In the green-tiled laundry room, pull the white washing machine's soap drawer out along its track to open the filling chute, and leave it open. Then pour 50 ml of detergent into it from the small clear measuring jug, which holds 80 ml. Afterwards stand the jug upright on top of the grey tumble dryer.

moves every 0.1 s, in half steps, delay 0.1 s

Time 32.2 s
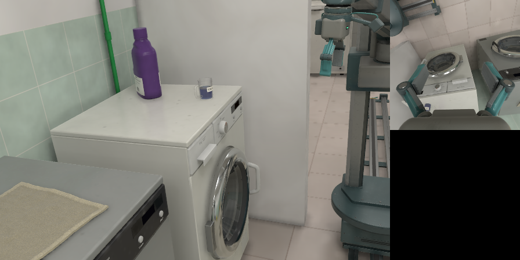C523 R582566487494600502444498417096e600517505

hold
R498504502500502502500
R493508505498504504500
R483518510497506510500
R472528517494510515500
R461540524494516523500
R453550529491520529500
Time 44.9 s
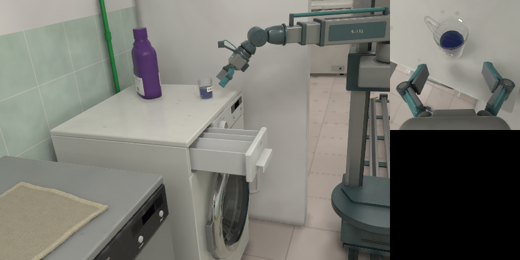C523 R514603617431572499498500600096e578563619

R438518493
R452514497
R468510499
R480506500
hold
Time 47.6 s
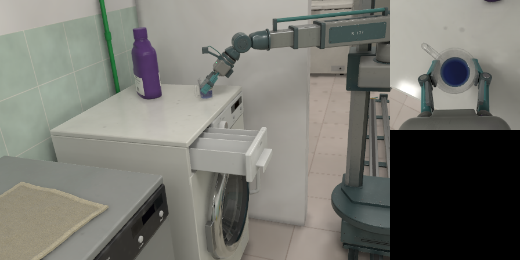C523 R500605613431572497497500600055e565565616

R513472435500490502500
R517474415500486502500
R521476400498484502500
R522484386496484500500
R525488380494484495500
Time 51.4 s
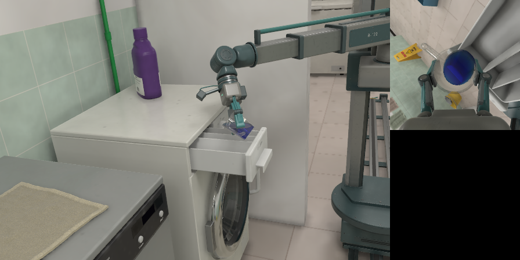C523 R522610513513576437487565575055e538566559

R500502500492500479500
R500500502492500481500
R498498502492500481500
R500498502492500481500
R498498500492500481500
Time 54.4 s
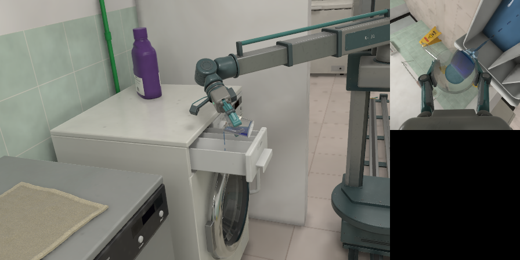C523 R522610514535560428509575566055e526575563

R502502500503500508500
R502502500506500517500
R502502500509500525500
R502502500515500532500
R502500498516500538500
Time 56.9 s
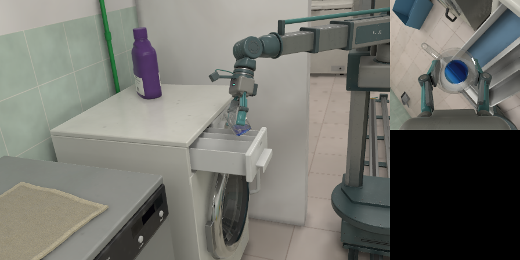C523 R521605514474584453463536585055e558559552

B522500500
B536500500
B543501500
B539501501
B526500501
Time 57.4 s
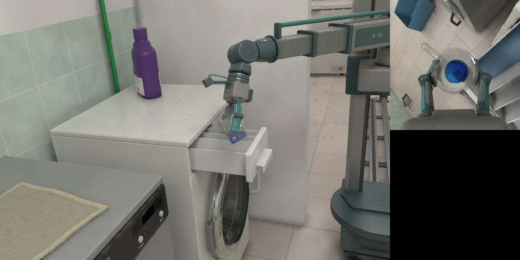C523 R515606499475584453463536585055e553559540

B510500500
hold
hold
hold
hold
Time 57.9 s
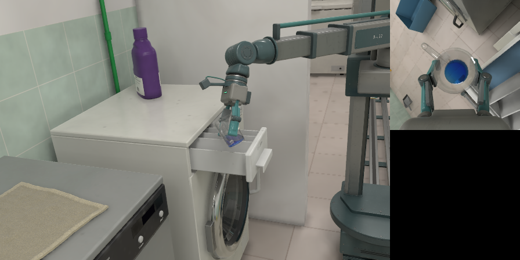C523 R514606496475584453463536585055e550559534

hold
hold
hold
R494498497500500502500
R485494492502500504500
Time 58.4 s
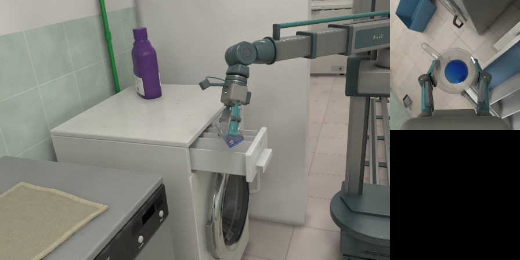C523 R514605495474584453463536585055e550559534

R468492482503498508500
R453488473504498515500
R436486463504498519500
R422484456506498523500
R409484448507498527500
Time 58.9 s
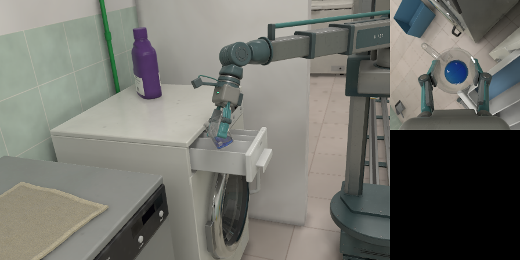C523 R502603489466583455458529586055e544557527

R401484443509496529500
R397486443509496529500
R397490443509496527500
R398494441509496527500
R398496441509496525500
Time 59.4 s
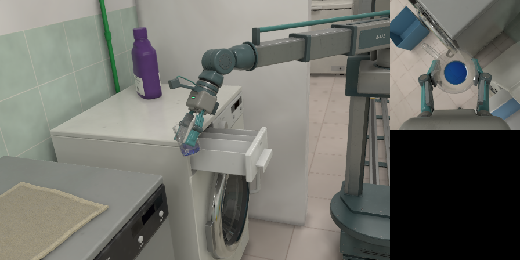C523 R480600476450577460451513586055e529558512

R398498441510496523500
R397500443508498519500
R399506443506498515500
R403510443
R413516448
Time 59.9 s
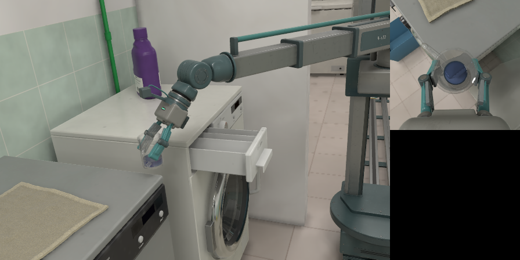C523 R459601465441572463448502585055e516560500

R422520454502500502500
R440522463
R455522473
R472520483500500498500
R485516492
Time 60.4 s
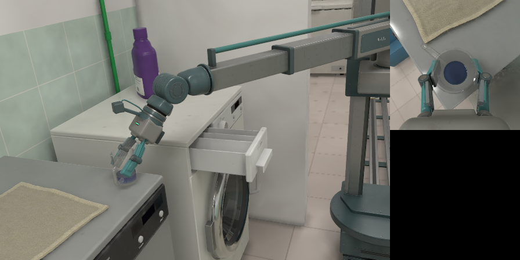C523 R444605456440572463448500585055e500564490

R494512497
hold
hold
hold
hold
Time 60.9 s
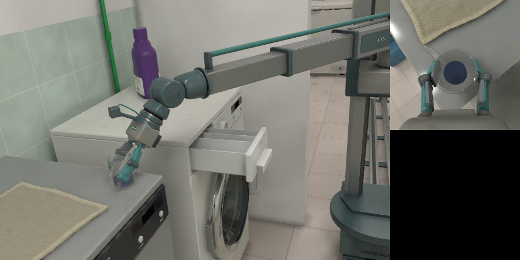C523 R443607455441572463448501585055e498566489

hold
R500502500
hold
R500502500500500500535
hold
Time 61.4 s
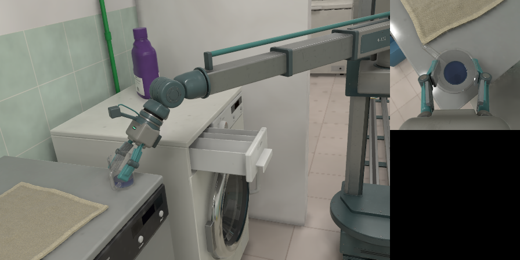C523 R443607455441572463448501585056e498566489

hold
hold
hold
hold
hold
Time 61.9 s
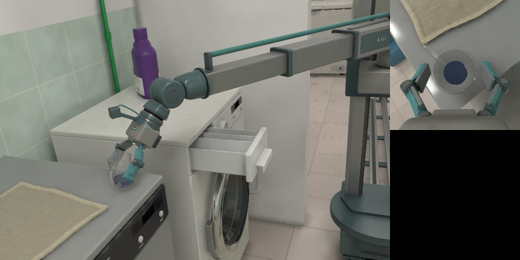C523 R443607455441572463448501585090e498566489

R508498503
R515494510
R532486520
R547476529
R564464539
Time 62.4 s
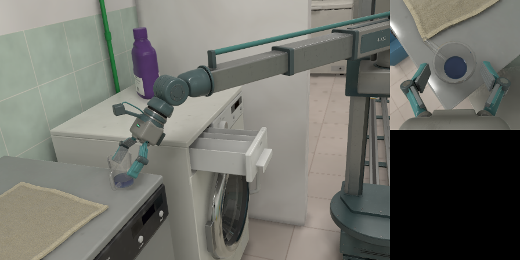C523 R447606457441572463448501585090e500565491

R576452546
R575444548
R568444543
R551458532
R534470522
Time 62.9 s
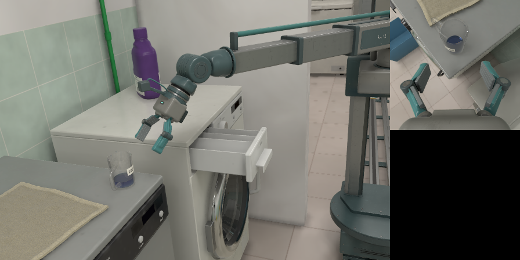C523 R462595467441572463448501585090e516557500

R519484510
hold
R502500500
hold
hold
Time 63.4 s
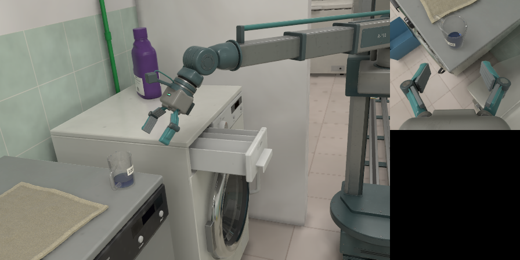C523 R465592469441572463448501585090e520553503

hold
hold
hold
hold
hold
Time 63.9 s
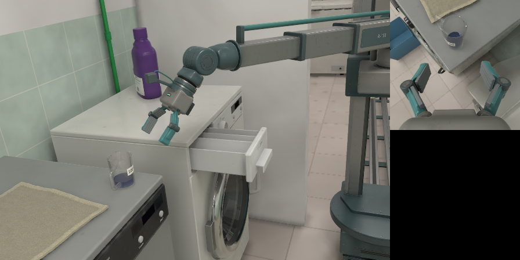C523 R465592469441572463448501585090e520553503

hold
hold
hold
hold
hold
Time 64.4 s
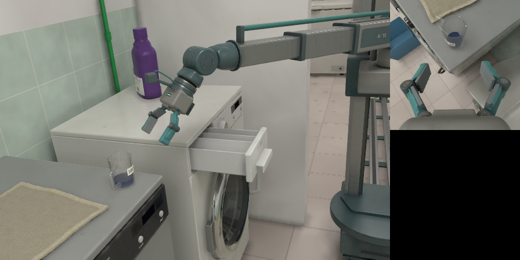C523 R465592469441572463448501585090e520553503

hold
hold
hold
hold
hold
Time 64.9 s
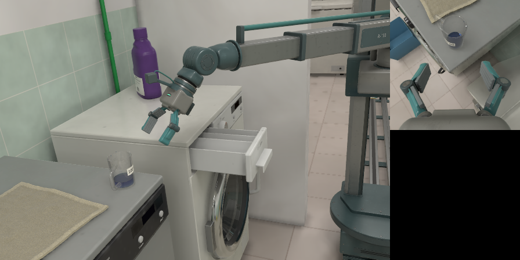C523 R465592469441572463448501585090e520553503

done
